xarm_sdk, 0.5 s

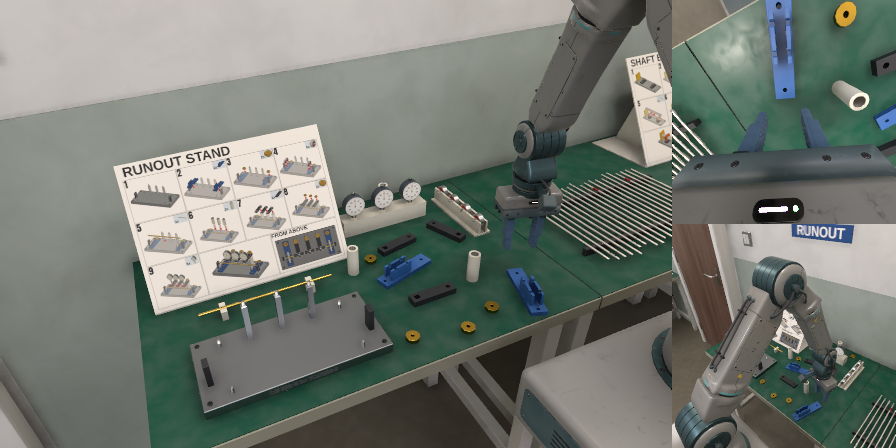R 484 -48 75, 2 0 -100, 29 96 1, 42. Base. Camera -145 560 668, 79 -28 -55, -37 -93 -6
arm.set_servo_cartesian([484.0, -47.8, 75.4, 179.7, 0.9, 162.8])
arm.set_gripper_position(327)
base.move(0.0, 0.0, 0.0)

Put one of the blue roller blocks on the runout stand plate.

arm.set_servo_cartesian([469.8, -42.7, 75.7, 179.7, 0.8, 162.6])
